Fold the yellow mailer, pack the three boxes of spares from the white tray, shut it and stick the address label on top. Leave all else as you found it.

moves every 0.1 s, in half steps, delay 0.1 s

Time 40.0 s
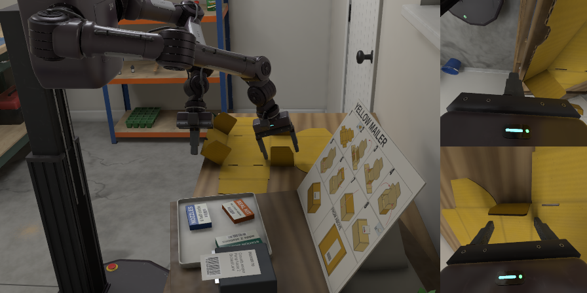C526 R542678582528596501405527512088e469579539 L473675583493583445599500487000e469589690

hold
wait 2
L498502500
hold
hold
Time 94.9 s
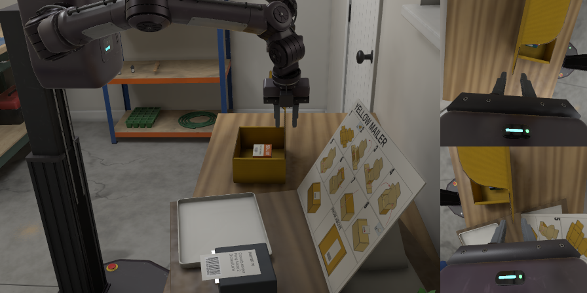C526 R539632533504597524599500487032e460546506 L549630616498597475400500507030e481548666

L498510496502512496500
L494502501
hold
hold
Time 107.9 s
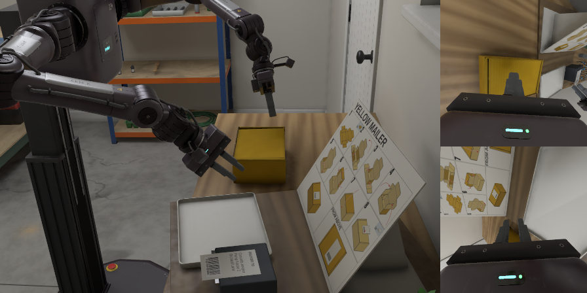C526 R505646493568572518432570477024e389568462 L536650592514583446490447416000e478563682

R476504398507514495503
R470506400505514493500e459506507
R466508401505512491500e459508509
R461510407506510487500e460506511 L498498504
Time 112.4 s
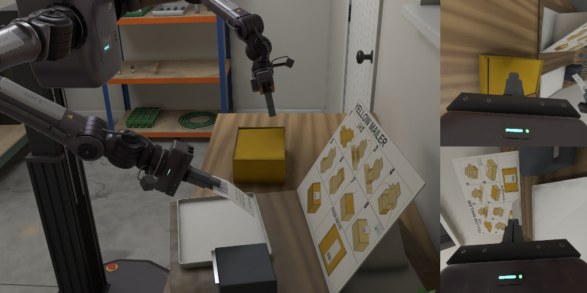C526 R495641481588547501453588500000e373564466 L536649592514583446490447416000e478563682

R526500602500504498500
R524498602500504498500
R524498604500504500500
R524498604
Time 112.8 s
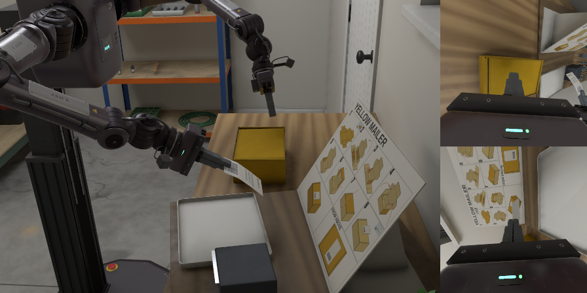C526 R502641503588547498453588501000e388569463 L536650592514583446490447416000e478563682

R524498602500502500500
R524498602500504500500
R526498604500504500500
R524498602500504500500e613536530
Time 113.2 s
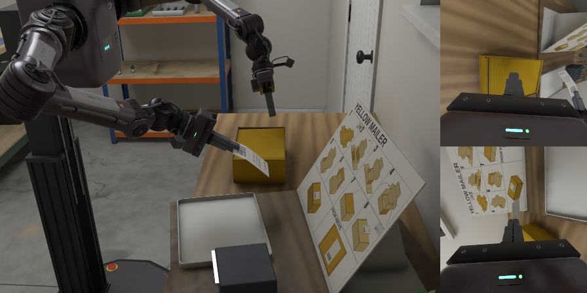C526 R508641526588547496453588503000e409577464 L536649592514583446490447416000e478563682

R524498602498504500500e614536542
R524498602498504500500e608540553
R522500603500504500500e601540562
R522502601500504498500
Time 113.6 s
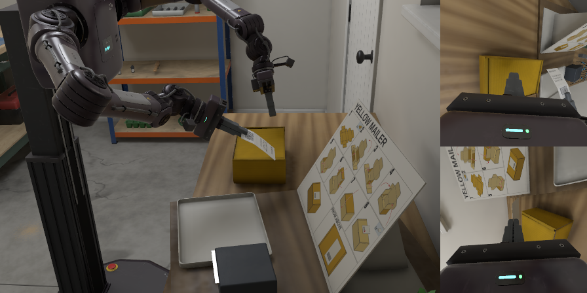C526 R514641548588547492453588504000e433585475 L536649592514583446490447416000e478563682

R518508603
R512514600500502500500
R506516583500504500500
R503514561
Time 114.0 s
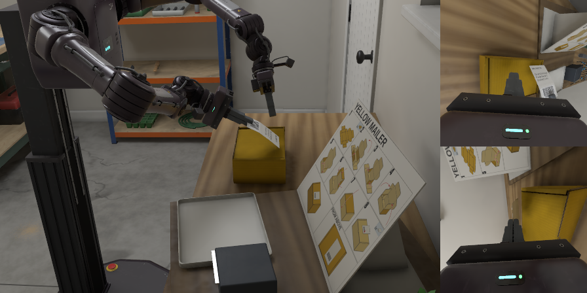C526 R518644569588547490453588505000e450591492 L536650592514583446490447416000e478563682

R498506532
hold
hold
hold
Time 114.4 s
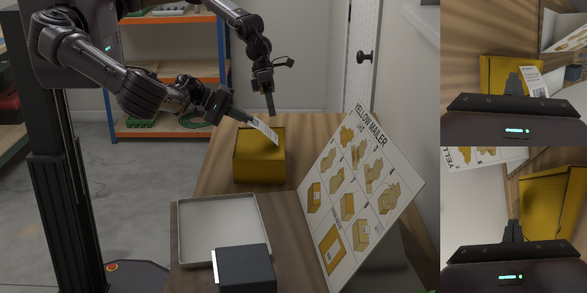C526 R519645573588547490453588505000e452592496 L536649592514583446490447416000e478563682

hold
hold
R498500500
hold
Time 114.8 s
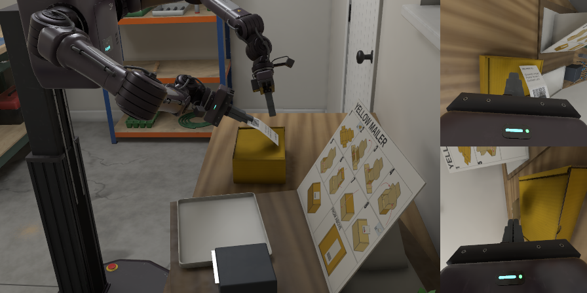C526 R519645573588547490453588505000e452592496 L536650592514583446490447416000e478563682

R496500498
hold
hold
hold
R496512500
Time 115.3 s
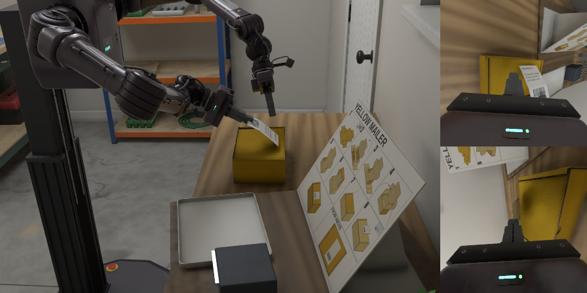C526 R519645572588547490453588505000e452592496 L536650592514583446490447416000e478563682

R494528499 L497500496
R488540501 L495510473
R482546502 L496522449
R482546500 L495528439
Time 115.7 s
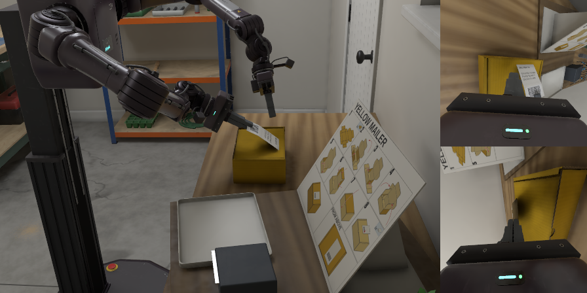C526 R517652573588547490453588505000e455591499 L535651588514583446490447416000e480565678

R486542498 L493526437e523514444
R490530499 L490530434
R492518501500500500512 L489532438500498498500
L490532463
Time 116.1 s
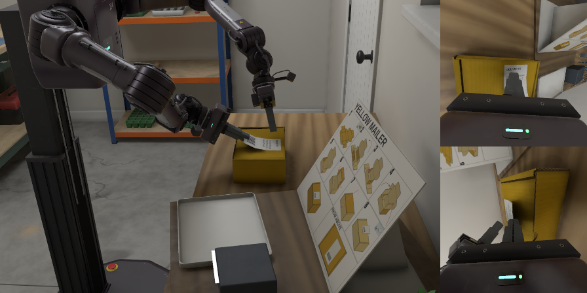C526 R515660573588547490454588505000e457592503 L534658574514583446490447416000e483569666

L495524489
R494494501 L498512502
R492490501
R482492502 L498504502
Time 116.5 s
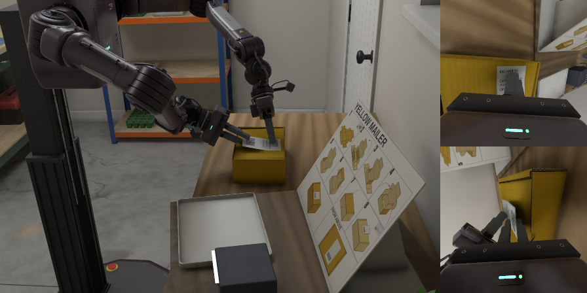C526 R515660573588547490454588505012e457591503 L534662571515583446490447416000e484571665

R469496502
R455498505
R448494500502500502510 L494502501
R451486472505496507500 L481492504
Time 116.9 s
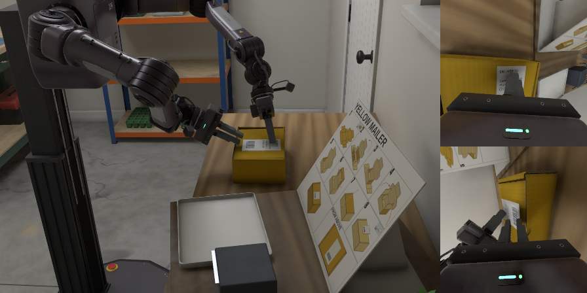C526 R507659573588547490453588505012e461586506 L534662571515583446490447416000e484571665

R459478441507490511521 L465482504
R467476424509488511500 L455486503
R473476420511488511525 L453498502
R485476422511488511500e363486367 L469510502
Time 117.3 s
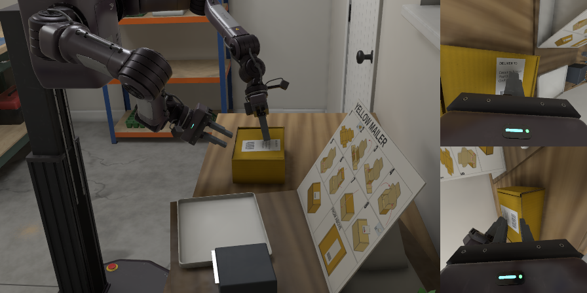C526 R500655563585553498447585506033e453579492 L528660572515583446490447416000e483570669

R494478419511488511510e346478387 L488516501
R500478417510488513500 L498512502
R500482417509488513506
R500484430507490511500 L485492504
